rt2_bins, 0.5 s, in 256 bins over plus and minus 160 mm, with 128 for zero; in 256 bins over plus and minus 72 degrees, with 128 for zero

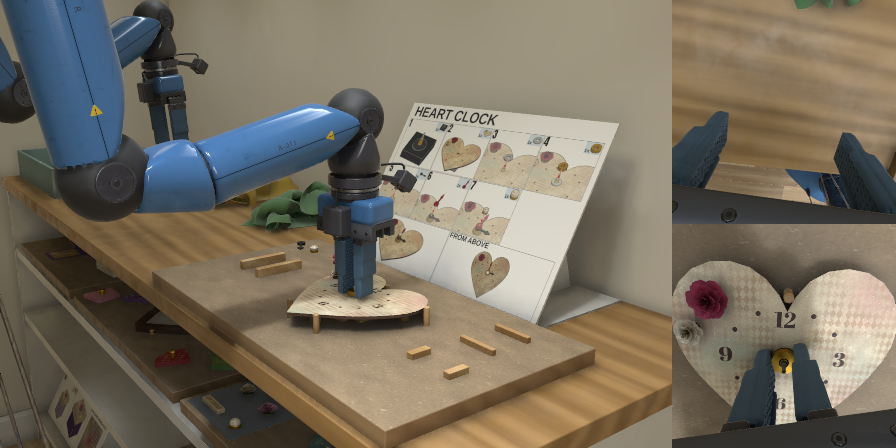R 424 -350 59, 0 0 -100, -9 -100 0, 19. L 601 213 192, 7 -5 -100, -35 -94 3, 94. Base. Camera -329 -886 384, 77 58 -25, 60 -80 -1

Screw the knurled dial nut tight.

0 128 128 128 128 128 154 163 128 128 128 128 128 128 0 128 128 128
